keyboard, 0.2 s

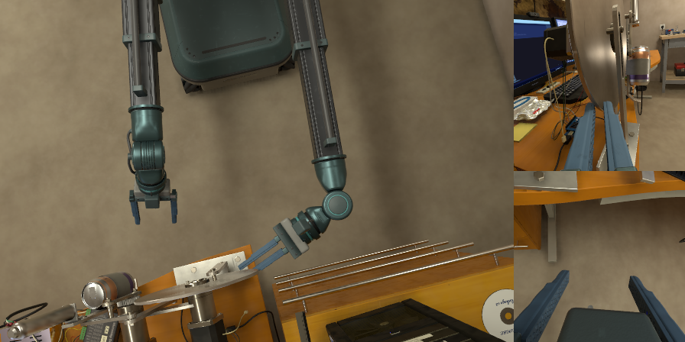R -258 1216 26, -9 82 -56, -99 -14 -4, 80. L -23 1044 -87, -81 10 -57, -57 4 82, 11. Camera 1207, 0 99 12, 100 0 0

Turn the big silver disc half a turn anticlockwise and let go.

R> a2 f1 L> a3 f1 s1 l1 z24
